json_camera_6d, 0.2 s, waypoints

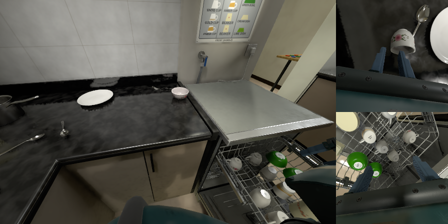R 568 178 427, -27 59 76, -90 -44 3, 89. L -792 224 161, 11 42 90, 98 12 -18, 28. Base. Head -14 37. Camera 1225, 0 -80 -60
{"right": {"position": [0.568, 0.178, 0.427], "rotation": [-0.353, 0.674, -0.649, -0.897, -0.442, 0.028], "gripper": 0.089}, "left": {"position": [-0.792, 0.224, 0.161], "rotation": [0.182, -0.898, 0.401, 0.977, 0.120, -0.176], "gripper": 0.028}, "base": [0.000, 0.000, 0.000], "head": [-0.245, 0.645]}

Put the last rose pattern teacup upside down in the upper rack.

{"right": {"position": [0.568, 0.178, 0.427], "rotation": [-0.353, 0.675, -0.649, -0.897, -0.442, 0.028], "gripper": 0.089}, "left": {"position": [-0.792, 0.225, 0.163], "rotation": [0.180, -0.897, 0.403, 0.978, 0.118, -0.175], "gripper": 0.028}, "base": [0.000, 0.000, 0.000], "head": [-0.242, 0.645]}
